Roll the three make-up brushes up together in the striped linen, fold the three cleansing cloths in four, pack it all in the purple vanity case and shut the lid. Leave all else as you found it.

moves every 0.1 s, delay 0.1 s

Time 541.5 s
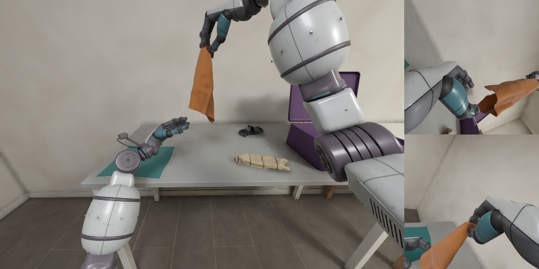C524 R509484400467588533436453561000t522553651i530571654m506568652e590542323 L485552394593466512513500401052t521478653i530406655m506406655e434641270 E500524

R501499498500484500500
R501499498500484500500m500497499
R501499498500483500500
R500499498499483500500
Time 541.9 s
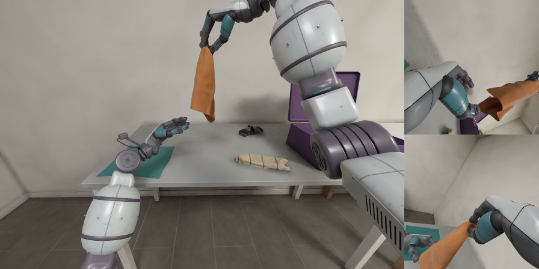C524 R509484399460588524424453544000t522553651i530571654m506567652e588541324 L485552394593466512513500401052t521478653i530406655m506406655e434641270 E500524

R500499498499484500500
R501499498500485500500
R500500498500486500500
R500500498500487500500
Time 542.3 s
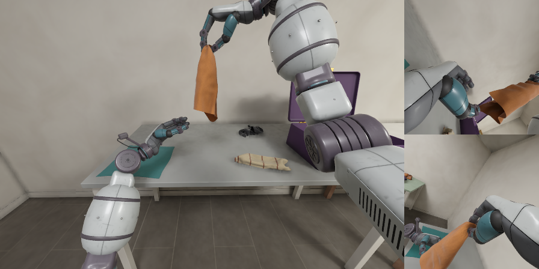C524 R509483398455588514415453525000t522553651i530571654m506567652e583537325 L485552394593466512513500401052t521478653i530406655m506406655e434641270 E500524

R500499499500490500500
R500499499500493500500
R500500499
hold
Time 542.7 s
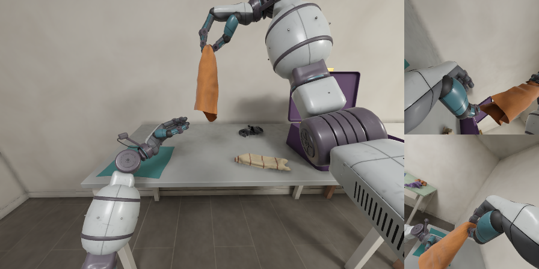C524 R509483397453588508413453514000t522553651i530571654m506567652e580533325 L485552394593466512513500401052t521478653i530406655m506406655e434641270 E500524

hold
hold
hold
hold
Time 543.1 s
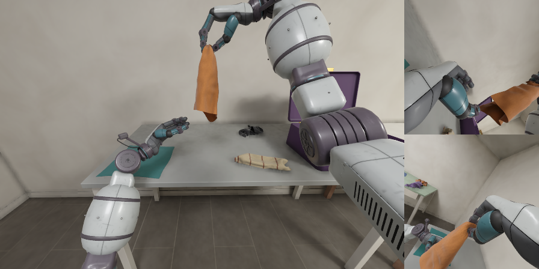C524 R509483397454588508413453514000t522553651i530571654m506567652e580533325 L485552394593466512513500401052t521478653i530406655m506406655e434641270 E500524

hold
hold
hold
hold
hold
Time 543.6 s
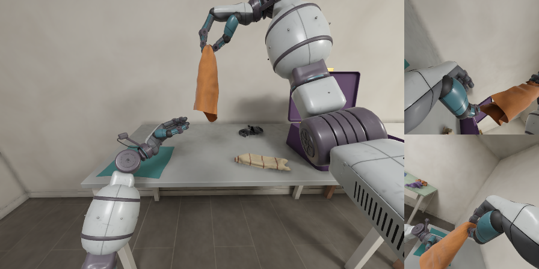C524 R510483397454588508413453514000t522553651i530571654m506567652e580533325 L485552394593466512513500401052t521478653i530406655m506406655e434641270 E500524

hold
hold
hold
L506499502500501499500e497498503
L512498504500502499500e494495505
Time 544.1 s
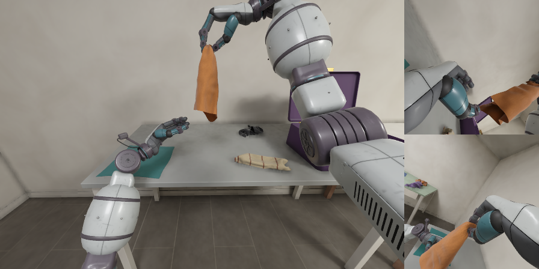C524 R510483397454588508413453514000t522553651i530571654m506567652e580533325 L485552394593466512513500401052t521478653i530406655m506406655e434641270 E500524

L518498505501503499500e490492508
L521497506501504499500e488490510
L523497506500504498500e489490512
L523496505500504498500e496491512
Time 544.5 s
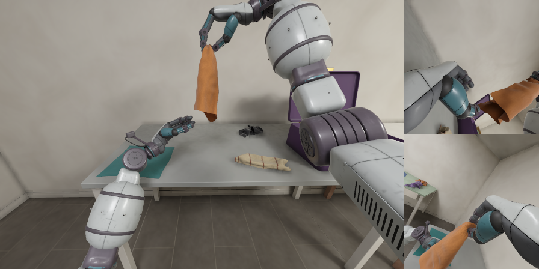C524 R510483397454588508413453514000t522553651i530571654m506567652e580533325 L492551396593465507508500400052t521478653i530406655m506406655e430638273 E500524

L523495504500504499500e497491512
L523494503500504499500e495489512
L523494502e498491510
L522493501
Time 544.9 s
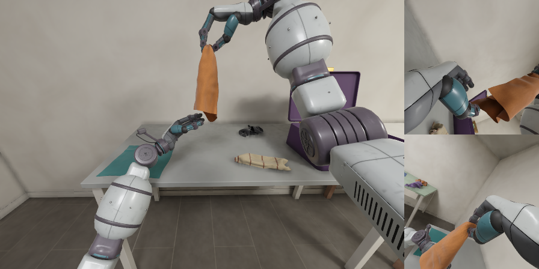C524 R510483397454588508413453514000t522553651i530571654m506567652e580533325 L502549397593462502502500400052t521478653i530406655m506406655e428634278 E500524

L520492500
L517492500
L514493499e501496506
L510496499e495495505
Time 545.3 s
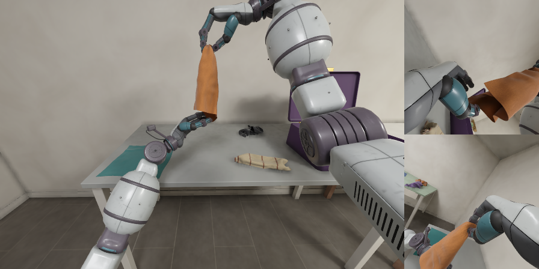C524 R510483397454588508413453514000t522553651i530571654m506567652e580533325 L511545398593462501501500400052t521478653i530406655m506406655e431632281 E500524

L504497500e495496503
Le498498501
hold
hold
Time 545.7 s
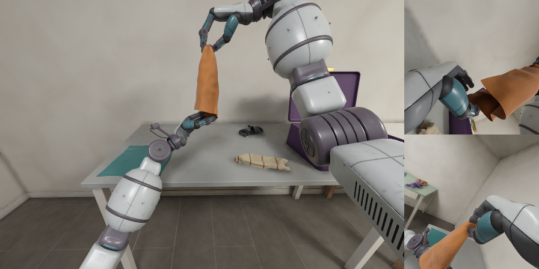C524 R509483397454588508413453514000t522553651i530571654m506567652e580533325 L513544398593462501502500400052t521478653i530406655m506406655e429631283 E500524

hold
hold
hold
hold
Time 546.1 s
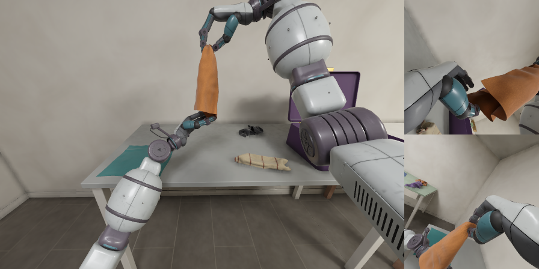C524 R509483397454588508413453514000t522553651i530571654m506567652e580533325 L513544398593462501502500400052t521478653i530406655m506406655e429631283 E500524

hold
hold
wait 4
Lt500497500i500504500m500504500
Lt500495500i500506500m500506500
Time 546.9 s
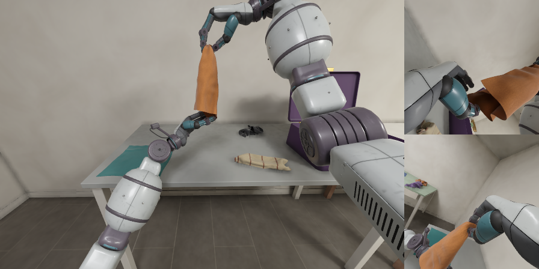C524 R510483397454588508413453514000t522553651i530571654m506567652e580533325 L513544398593462501502500400052t521478653i530406655m506406655e429631283 E500524

Li500506500
Lt500496500i500506500m500506500
Lt500496500i500506500m500506500
Li500506500m500506500
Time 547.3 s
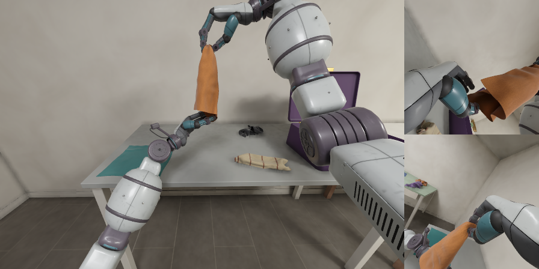C524 R510483397454588508413453514000t522553651i530571654m506567652e580533325 L513544398593462501502500400039t521473653i530414655m506414655e429631283 E500524

Lt500496500i500506500m500506500
Lt500496500i500506500m500506500
Lt500496500i500506500m500506500
Lt500496500i500506500m500506500
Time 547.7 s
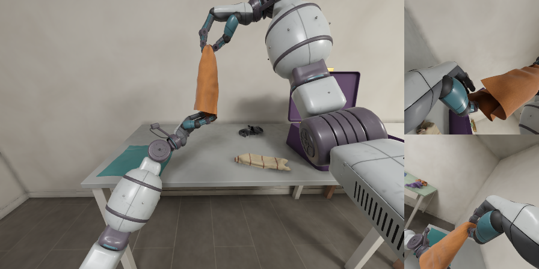C524 R510483397454588508413453514000t522553651i530571654m506567652e580533325 L513544398593462501502500400027t522469653i530421655m506421655e429631283 E500524

Lt500495500i500506500m500506500
Lt500495500i500506500m500506500
Lt500495500i500507500m500506500
Lt500495500i500507500m500506500
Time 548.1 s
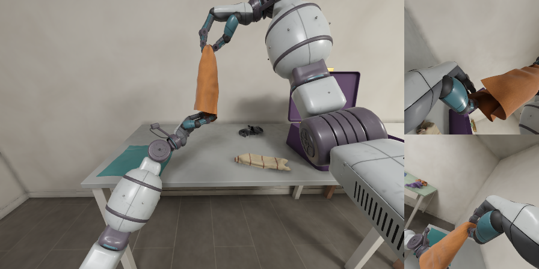C524 R510483397454588508413453514000t522553651i530571654m506567652e580533325 L513544398593462501502500400014t522463653i530428655m506429655e429631283 E500524

Lt500495500i500506499m500506499
Lt500495500
Lt499495500
Lt499495500
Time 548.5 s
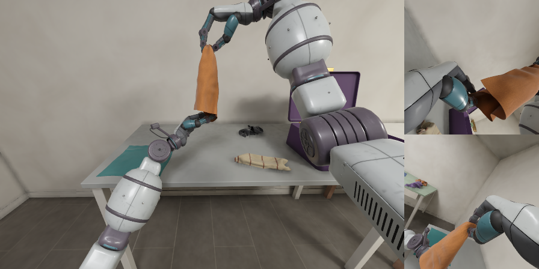C524 R510483397454588508413453514000t522553651i530571654m506567652e580533325 L513544398593462501502500400001t522457653i530435654m506435654e429631283 E500524

Lt500495500i500502500m500502500
Lt500494500i500504500m500504500
Lt500494499
Lt500492499
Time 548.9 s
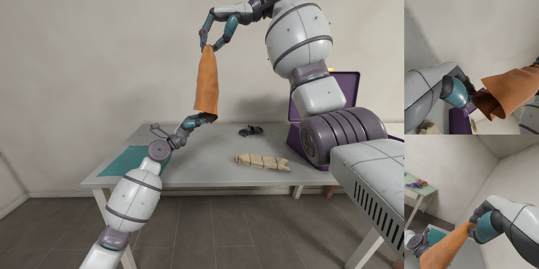C524 R510483397454588508413453514000t522553651i530571654m506567652e580533325 L513544398593462501502500400000t521454654i530435655m505438655e429631283 E500524

Lt501491498i500506498
Lt502481494i499512495m501505497
Lt503472489i499519492m501509495
Lt504469488i498521491m501510495
hold
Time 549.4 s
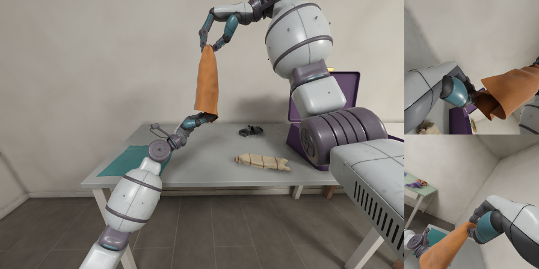C524 R510483397454588508413453514000t522553651i530571654m506567652e580533325 L513544398593462501502500400000t521452654i532436655m506438654e429631283 E500524

Li494516493
hold
Lt504471488
hold
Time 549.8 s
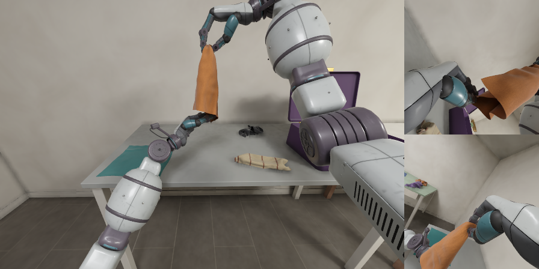C524 R510483397454588508413453514000t522553651i530571654m506567652e580533325 L513544398593462501502500400000t520451654i533440654m505439654e429631283 E500524

hold
hold
hold
hold
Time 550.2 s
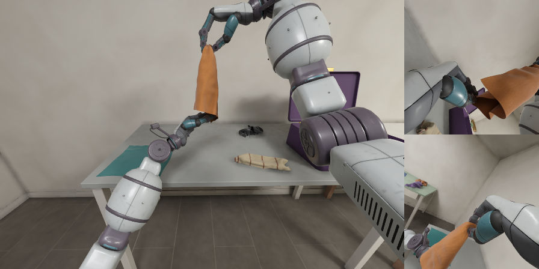C524 R510483397454588508413453514000t522553651i530571654m506567652e580533325 L513544398593462501502500400000t520451654i533440654m505439654e429631283 E500524

hold
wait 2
R504500500500502500500 L496499500500499503500
R509500500500504500500 L491498501500498507500
R514501500500507500500 L486496501500497512500
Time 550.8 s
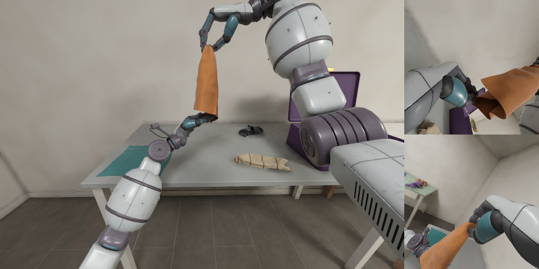C524 R510483397454588508413453515000t522553651i530571654m506567652e580533325 L513544398593464502502500400000t520451654i533440654m505439654e428630283 E500524

R516502499500510501500 L483495502499496514500
R517503500500511501500e522514495 L481494502499496515500
R517503500500510501500 L482493502499496516500
R517504500500510501500 L483492502500496516500
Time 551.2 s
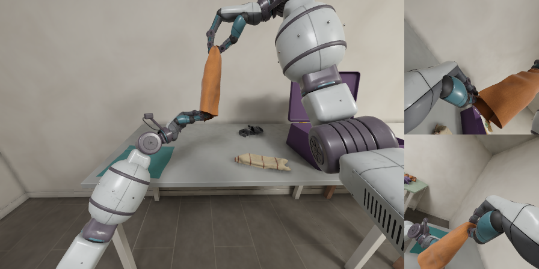C524 R516484397455588514416452526000t522553651i530571654m506567652e587538324 L506543399598481507507500400000t520451654i533440654m505439654e417624285 E500524

R515505499500510501500 L484491501500496516500
R515505500500510501500 L485491502499495516500
R514506500500510501500 L486490502499495516500
R514506500500511501500 L487489502500496516500
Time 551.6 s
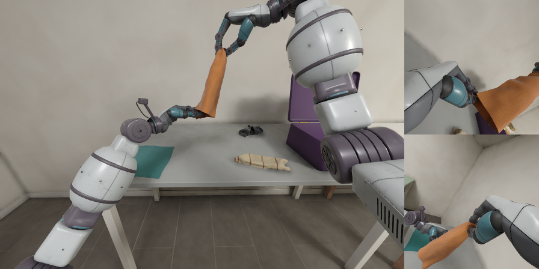C524 R523486398456587521421451538000t522553651i530571654m506567652e595544322 L500541400599504513513501401000t520451654i533440654m505439655e407614289 E500524

R513507499500511500500 L487489501500496516500
R513507499501510500500 L487489502501496516500
R513508499501510500500 L487488502502496515500
R514511500500510501500 L487487502502496516500
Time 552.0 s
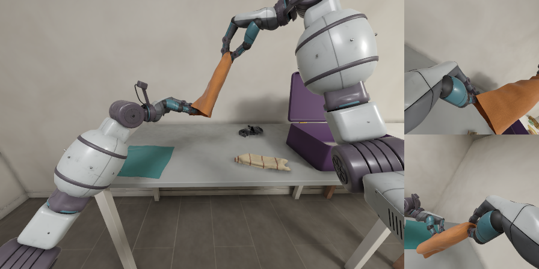C524 R529489398459587528429451550000t522553651i530571654m506567652e601549320 L494537401594527520519505402000t520451654i533440654m505439655e399603293 E500524

R513512500500510501500 L488485502502496516500
R512513500501510500500 L488483502502496516500
R511513499501510500500 L490483502502497515500
R509514500500511500500 L491482502502496516500e491466511
